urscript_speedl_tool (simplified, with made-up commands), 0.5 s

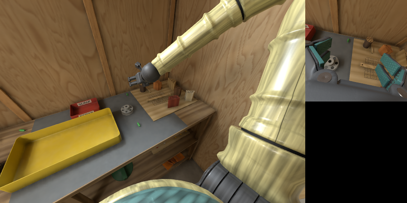R -87 340 630, -35 57 74, 91 1 42, 112. Base. Head -31 39. Camera 601, 0 63 78, 100 0 0

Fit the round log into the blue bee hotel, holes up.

speedl(in_tool([0.024, 0.030, 0.059, -0.02, 0.02, 0.01]), a=5)
rq_move(71)
set_base([0.001, 0.000, -0.002])
set_head([0.00, 0.00])
